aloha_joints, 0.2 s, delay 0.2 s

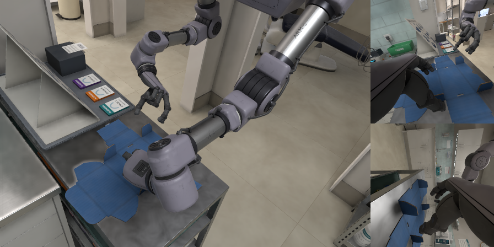R joints -25 -4 122 61 -67 -128, 348 -79 87, 73 30 -61, -22 95 21, 79, tips 15 -1 124, 25 94 126, 5 93 125, -11 40 66, -27 38 59. L joints 37 -4 56 48 -103 -66, 508 83 96, -38 -21 -90, -14 98 -17, 83, tips 15 3 124, 25 -95 126, 5 -97 125, -11 -40 66, -27 -38 59. Torso joints 658. Base. Camera 837 384 697, -61 -40 -68, -65 75 15
[0.637, -0.065, 0.982, 0.845, -1.799, -1.151, 0.87, 0.015, 0.003, 0.124, 0.025, -0.095, 0.126, 0.005, -0.097, 0.125, -0.011, -0.040, 0.066, -0.027, -0.038, 0.059, -0.438, -0.061, 2.123, 1.060, -1.178, -2.241, 0.83, 0.015, -0.001, 0.124, 0.025, 0.094, 0.126, 0.005, 0.093, 0.125, -0.011, 0.040, 0.066, -0.027, 0.038, 0.059, 0.658, 0.000, 0.000, 0.000]

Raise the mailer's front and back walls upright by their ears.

[0.650, -0.064, 0.925, 0.840, -1.763, -1.179, 0.53, 0.015, -0.015, 0.124, 0.023, -0.079, 0.126, 0.005, -0.078, 0.125, -0.011, -0.040, 0.067, -0.027, -0.038, 0.059, -0.429, -0.052, 2.089, 1.076, -1.162, -2.261, 0.50, 0.015, 0.016, 0.124, 0.023, 0.078, 0.125, 0.005, 0.075, 0.125, -0.011, 0.040, 0.066, -0.027, 0.037, 0.060, 0.658, 0.000, 0.000, 0.000]
